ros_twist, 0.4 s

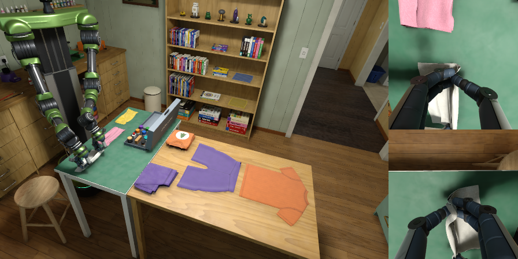R 671 -295 839, -3 -1 -100, -91 -42 3, 0, tips 0 -6 142, 12 7 144, -12 6 144. L 607 -142 839, -3 -1 -100, 93 36 -4, 0, tips 0 4 141, 12 -6 144, -12 -7 144. Base. Camera 1799 -695 1895, -49 65 -58, 77 63 6

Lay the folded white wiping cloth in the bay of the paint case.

right_twist: {linear: {x: -0.005, y: -0.002, z: 0.014}, angular: {x: 0.00, y: 0.00, z: 0.00}}
right_gripper: {position: 0.000}
right_thumb: {thumb_x: 0.000, thumb_y: 0.000, thumb_z: 0.000}
right_index: {index_x: 0.000, index_y: 0.000, index_z: 0.000}
right_middle: {middle_x: 0.000, middle_y: 0.000, middle_z: 0.000}
left_twist: {linear: {x: -0.005, y: -0.002, z: 0.016}, angular: {x: 0.00, y: 0.00, z: 0.00}}
left_gripper: {position: 0.000}
left_thumb: {thumb_x: 0.000, thumb_y: 0.000, thumb_z: 0.000}
left_index: {index_x: 0.000, index_y: 0.000, index_z: 0.000}
left_middle: {middle_x: 0.000, middle_y: 0.000, middle_z: 0.000}
cmd_vel: {linear: {x: 0.000, y: 0.000}, angular: {z: 0.000}}
